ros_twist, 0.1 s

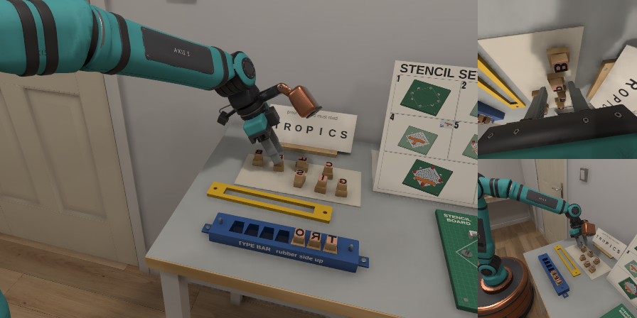R 698 306 47, 45 -22 -87, 43 90 0, 41. Camera 369 -419 542, 26 80 -54, 96 -29 2

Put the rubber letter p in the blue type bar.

twist: {linear: {x: 0.004, y: -0.003, z: -0.002}, angular: {x: 0.00, y: 0.00, z: 0.00}}
gripper: {position: 0.041}
